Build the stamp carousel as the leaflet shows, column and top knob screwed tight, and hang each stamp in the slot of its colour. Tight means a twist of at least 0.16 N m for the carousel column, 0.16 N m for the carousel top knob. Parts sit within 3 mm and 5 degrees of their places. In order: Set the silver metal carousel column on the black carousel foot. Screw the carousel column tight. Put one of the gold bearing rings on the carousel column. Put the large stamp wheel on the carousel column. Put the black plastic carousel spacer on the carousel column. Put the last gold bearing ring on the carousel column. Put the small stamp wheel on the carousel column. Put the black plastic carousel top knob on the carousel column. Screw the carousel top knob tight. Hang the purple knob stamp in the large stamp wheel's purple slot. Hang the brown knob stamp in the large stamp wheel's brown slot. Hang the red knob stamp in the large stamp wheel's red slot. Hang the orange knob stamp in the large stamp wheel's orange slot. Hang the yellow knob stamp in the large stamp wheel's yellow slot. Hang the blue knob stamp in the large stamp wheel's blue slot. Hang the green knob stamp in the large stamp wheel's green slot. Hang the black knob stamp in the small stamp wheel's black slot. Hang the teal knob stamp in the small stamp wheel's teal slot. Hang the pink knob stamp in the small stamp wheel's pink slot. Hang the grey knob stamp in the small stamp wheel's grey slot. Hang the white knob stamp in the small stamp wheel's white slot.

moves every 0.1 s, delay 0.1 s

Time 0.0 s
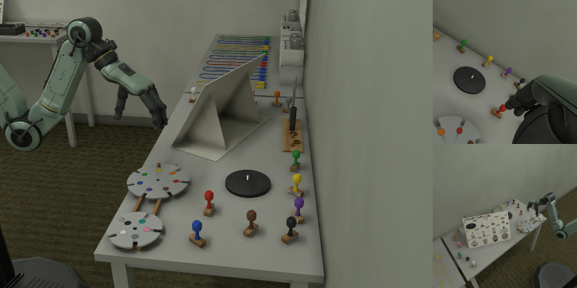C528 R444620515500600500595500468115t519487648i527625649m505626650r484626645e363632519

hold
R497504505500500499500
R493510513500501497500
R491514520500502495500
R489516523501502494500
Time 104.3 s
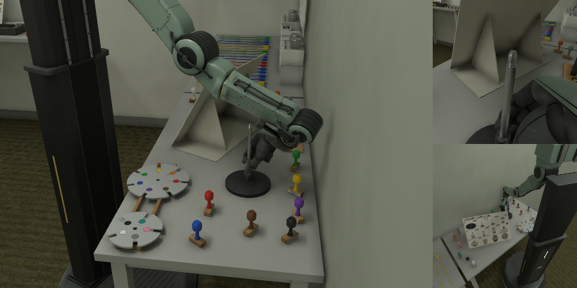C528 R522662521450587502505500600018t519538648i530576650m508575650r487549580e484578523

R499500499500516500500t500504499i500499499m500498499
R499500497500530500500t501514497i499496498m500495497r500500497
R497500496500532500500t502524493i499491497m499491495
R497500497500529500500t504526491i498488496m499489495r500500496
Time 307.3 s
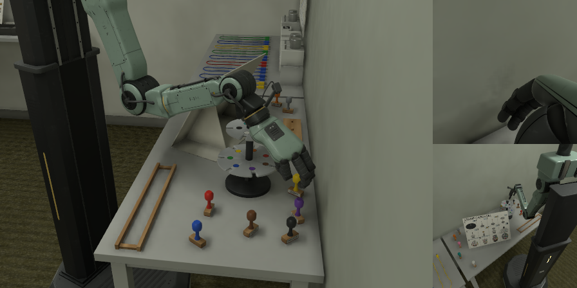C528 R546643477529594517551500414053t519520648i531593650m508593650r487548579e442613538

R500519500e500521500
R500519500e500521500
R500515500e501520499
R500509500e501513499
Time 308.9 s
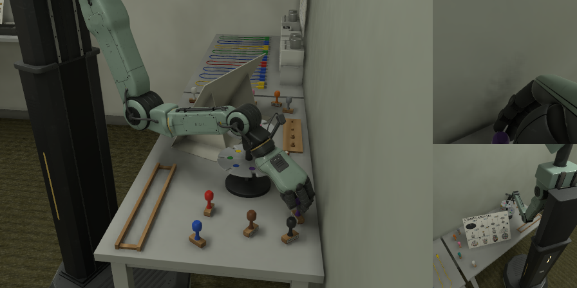C528 R551664479529594518551500414018t519536649i531574650m509573650r487548579e443625538

Rt501506498i499497499m499496498r500500497
Rt501510498i499496499r500500496
R500497500
R500493500t500509498i500495499m500495499r500500497
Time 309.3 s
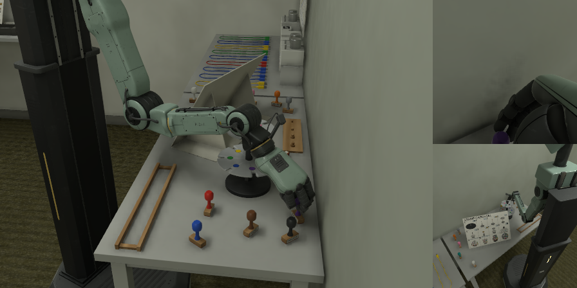C528 R551664479529594518551500414017t520537648i530574650m508573650r487548576e443625538

R500484500i500494498m500494498r500500497
R500476500r500500497
R500470500t500509498r500501497
R500470501t500510497i499495499r500501497
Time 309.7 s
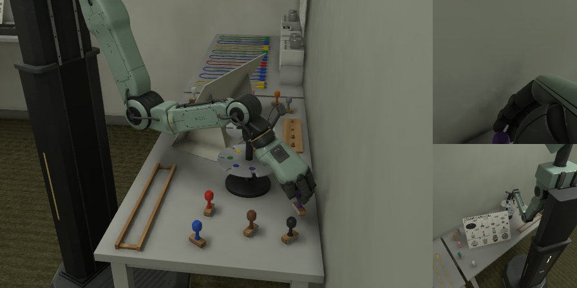C528 R551657479530594517551500414016t520537649i531573650m508572650r487548573e444625538

R500481501
Rr500501497
hold
hold
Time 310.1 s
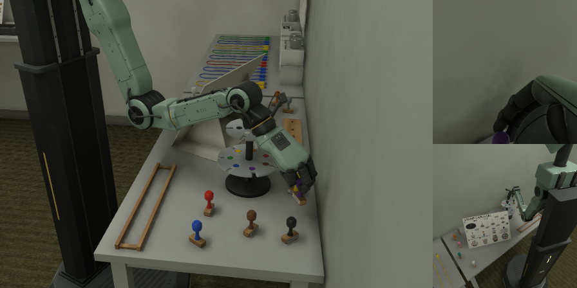C528 R551649479529594518551500414016t519537648i531573650m508572650r487550569e446624537

R497500501500493500500r500502499
R492499502500486500500
R488499503500481500500
R487499505500478500500
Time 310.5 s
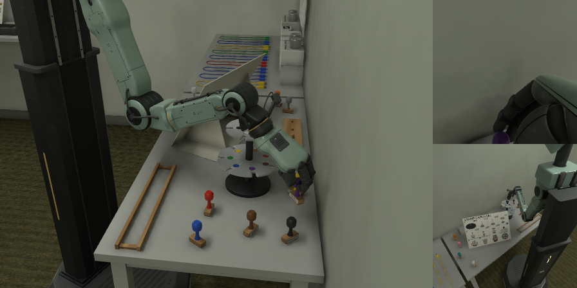C528 R549649480526594521563500422016t519537648i531573650m508572650r487552567e445624536

R486499506501475500500
R485499506501473500500
R484500506501472500500
R484499506501471500500
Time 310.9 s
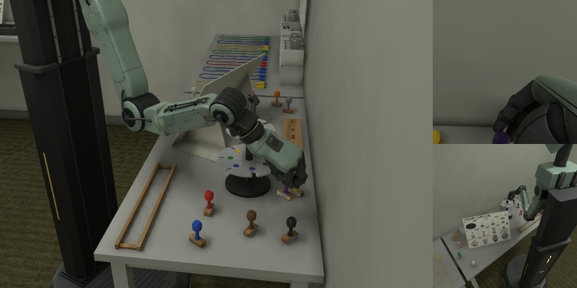C528 R542649483516594530588500452016t519537648i531573650m508572650r487552567e443624532

R483499507501469500500
R482499508501468500500
R482500509501469500500
R484501510501472500500
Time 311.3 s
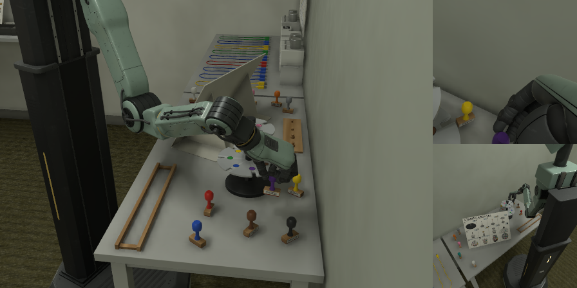C528 R534648487502594534600499497016t519537648i531573650m508572650r487552567e445621524

R487505511500480501500
R491507512500488501500
R496505509501494501500
R499502503
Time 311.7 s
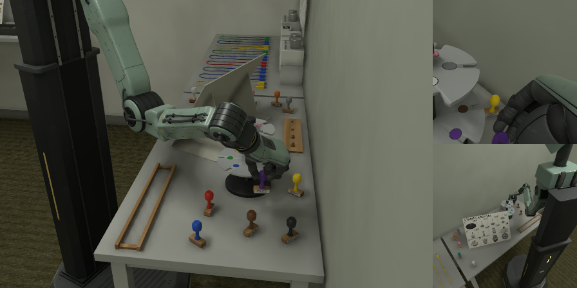C528 R528651491493594533597500523016t519537648i531573650m508572650r487552567e447619521

hold
hold
hold
hold
R499499501
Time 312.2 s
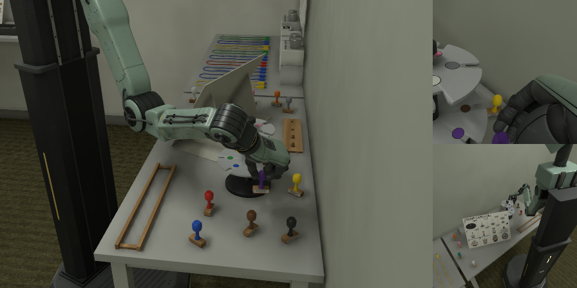C528 R528651491492594534597500523016t519537648i531573650m508572650r487552567e447619521

hold
hold
hold
R492501507500507500500
R485502513499513499500
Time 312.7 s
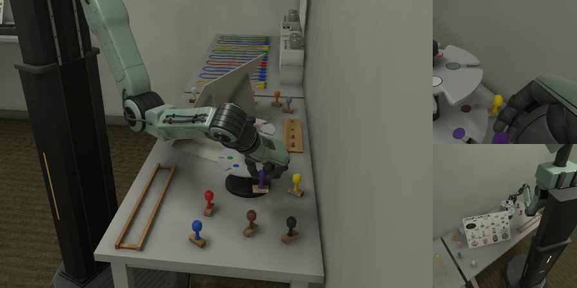C528 R528651492492594534597500523016t519537648i531573650m508572650r487552567e447619521

R487501516499510499500
R494500515
R499501513
R501501510
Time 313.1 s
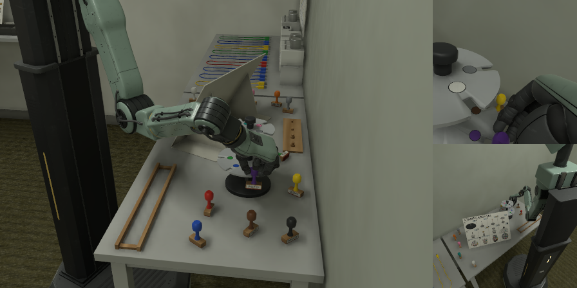C528 R523651498497594533599499510016t519537648i531573650m508572650r487552567e439624530

R500501509
R498500507501501500500
R494500503501506500500
R490500501500513500500
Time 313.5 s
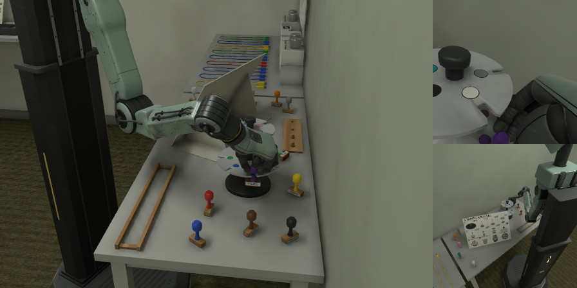C528 R523651502497594534600499510016t519537648i531573650m508572650r487552567e438625533

R486501501500518500500
R483500502500521500500
R482500504500524500500
R482500506500525500500
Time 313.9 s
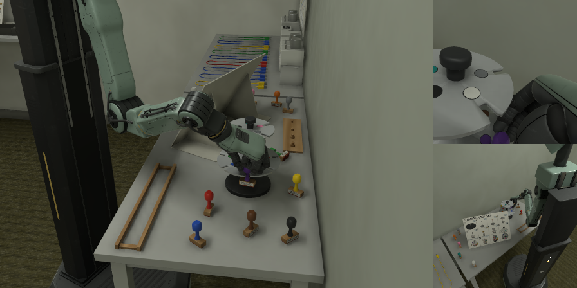C528 R518651502506594534599499484016t519537648i531573650m508572650r487552567e428629541

R483501508500524500500
R485501508500522501500
R487501508500519501500
R490501507500516500500t502510498i498494498m500495498
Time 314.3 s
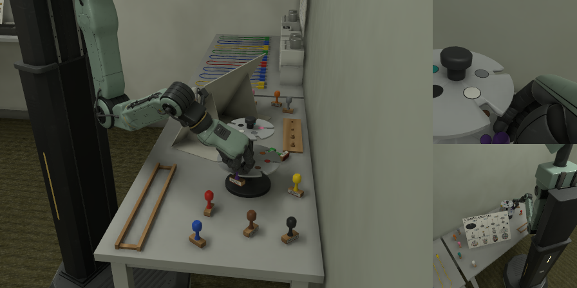C528 R511651504518594530586500450016t519537648i531573650m508572650r487552567e416632555

R495501505500509500500
R499502502
hold
hold
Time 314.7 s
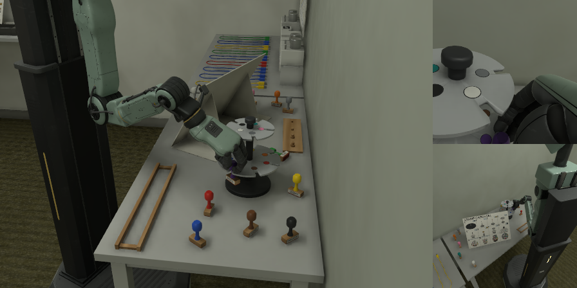C528 R508652506522594526578499437016t520537649i530573650m508572650r487552567e410632560

hold
Rt501508498i499496499m500497499
Rt500503500i500499500m500499500
Rt500499500i500501500m500501500
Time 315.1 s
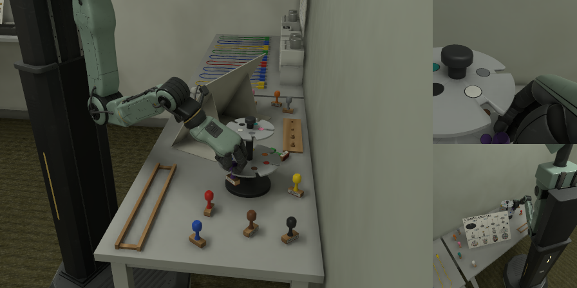C528 R508652506522594527578500438016t520536649i530573650m508572650r487552567e410632560

hold
Rt500499500i500501500m500501500
Ri500501500m500502500
Rt500497500i500503500m500504500
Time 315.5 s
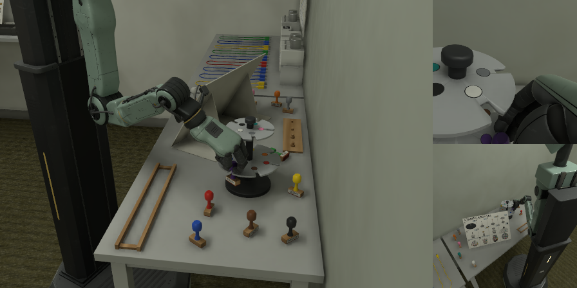C528 R508652506522594527578500438020t519534649i530574650m508573649r487552567e410632560

Rt500494499i500507499m500510500r500499503
Rt500492500i500510500m500515501r500499506
Rt500490500i500512500m500518500r500499506
Rt500490500i500511500m500519499r500499507
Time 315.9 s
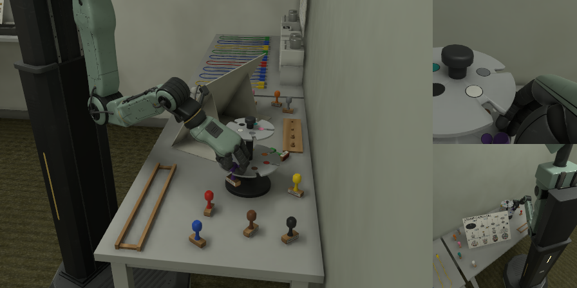C528 R508652506522594527578500438037t519528649i530583650m508584650r487551572e410632560

Ri500508500m500515499r500499505
Rm500506500r500498505
Rt500499500m500496501
Rm500493501
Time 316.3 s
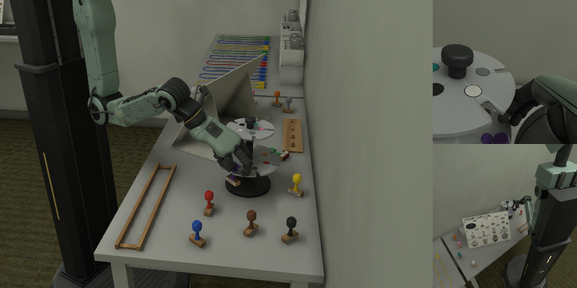C528 R508652506522594527578500438058t519519649i530592650m508600649r487549579e410632560

Rm500494501
R500499499m500496500
R498495498m500497500
R497490495
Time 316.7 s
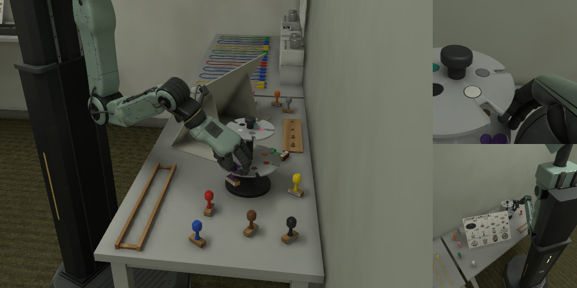C528 R508652506522594527578500438054t519519649i530592650m508593650r487548579e410632560

R495484488m500500501
R494482478500498500500m500501500
R500486462500494500500
R508493446500491500500
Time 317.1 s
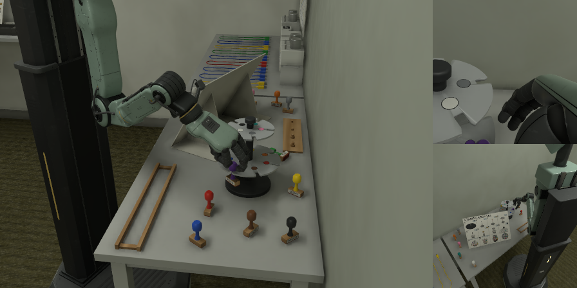C528 R506645499521594527580499439054t519519649i530592650m508593650r487548579e414632556

R513498438500490501500
R514502437500490501500
R514506442500490500500
R513509451499491499500
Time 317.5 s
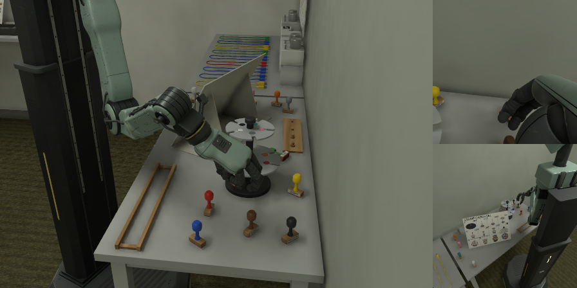C528 R512645472516594531588500453054t519519649i530592650m508593650r487548579e429628534

R509515469499495500500
R505520487499498500500
R503515497
hold
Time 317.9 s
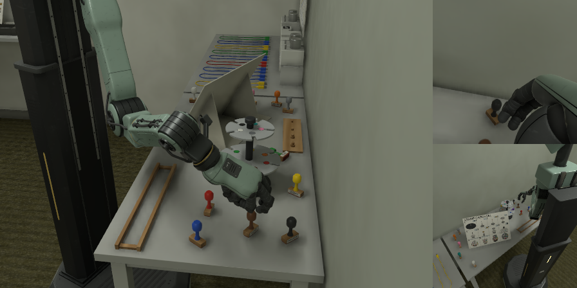C528 R515652461514594532592500460054t519519649i530593650m508593650r487548579e435622521

R500501501
hold
R500502501t500501500i500499500m500499500
R504512505t500505500i500495500m500495500
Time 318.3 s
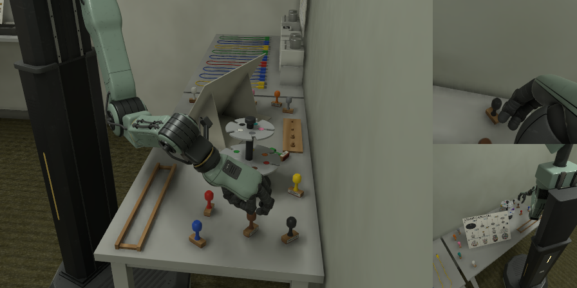C528 R515652461514594531591500460054t519519649i530592650m508593650r487548579e435623522

R507524509t500508500i500492500m500492500
R508526510t500511500i500490500m500490500
R506521508499501500500t500511500i500489500m500489500
R504513505t500510500i500489500m500489500
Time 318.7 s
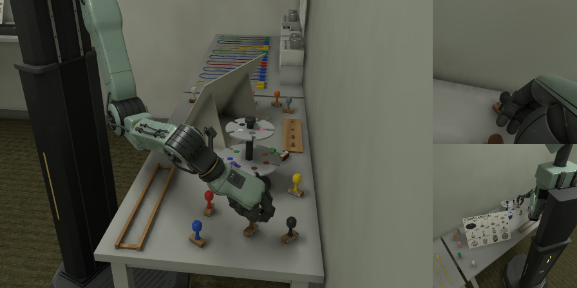C528 R518662464514594531591500459035t519529649i530583650m508584650r487548579e434624524

R502507503500500500500t500510500i500489500m500489500
Rt500503500i500495500m500495500
Rt500499500i500499500m500499500
Rt501504498i500498499m500499499r500500499
Rt501508497i500497498m500497498r500500497
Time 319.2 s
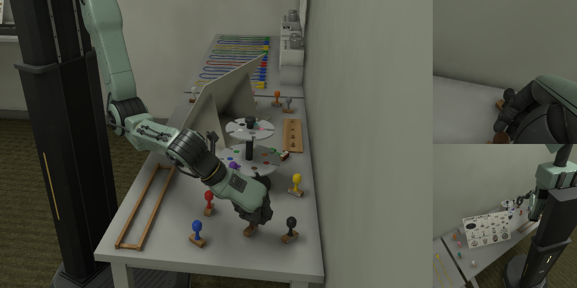C528 R519664465514594531591500459019t519536649i531573650m508574650r487548579e434624526

Rt501510497i499496498m500496498r500500496
Ri499496499
R500497500i499495499r500500497
R500493500r500500497
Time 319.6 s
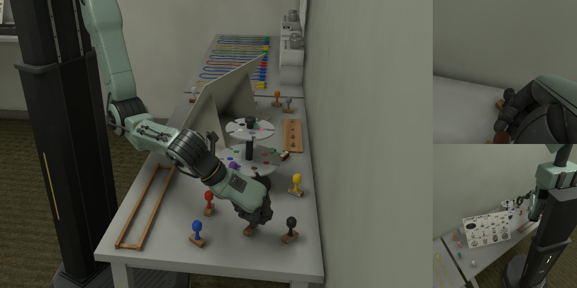C528 R519664465514594531591500459017t520537648i531573650m508573649r487548576e434624526

R500485500r500500497
R500477500r500501497
R500471500r500501497
R500469500
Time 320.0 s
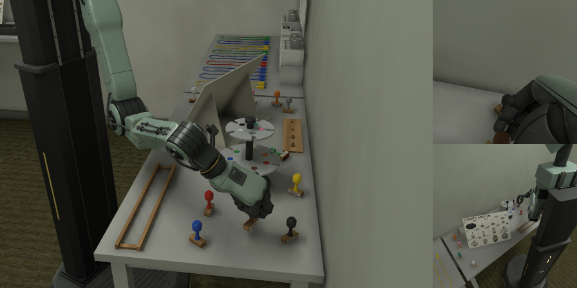C528 R519658465514594531591500459017t519537648i531573650m508573649r487549572e434624525

R500479500r500501497
R500493500
hold
Rr500502499
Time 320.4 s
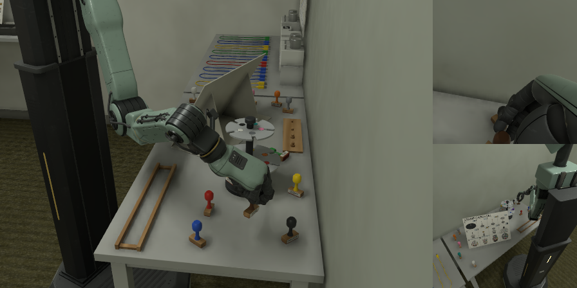C528 R519649465514594531591500459017t519537648i531573650m508573649r487550568e436623524

R501500501500499500500
R505499510500492500500
R510498520500483500500
R514498530500475500500
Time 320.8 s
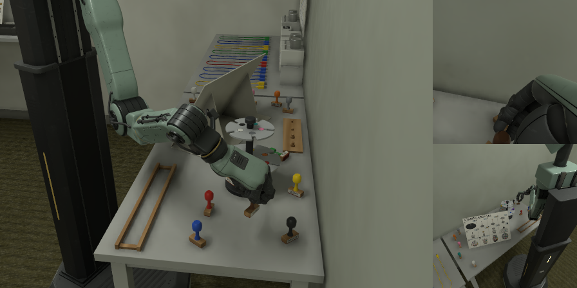C528 R520649467512594532593500464017t519537648i531573650m508573649r487552567e436623523

R517498537501470500500
R517499538501471500500
R515500535500474500500
R509504528500482500500
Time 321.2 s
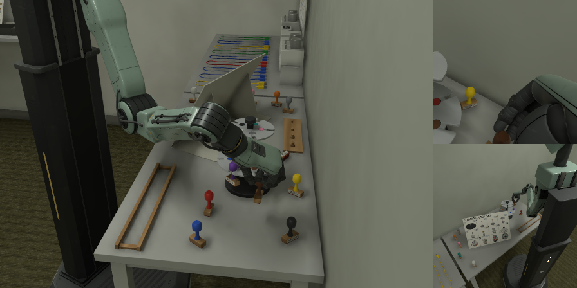C528 R526649482499594534600500504017t519537648i531573650m508573649r487552567e444620520

R503506521501490500500
R500505511
hold
R500500500
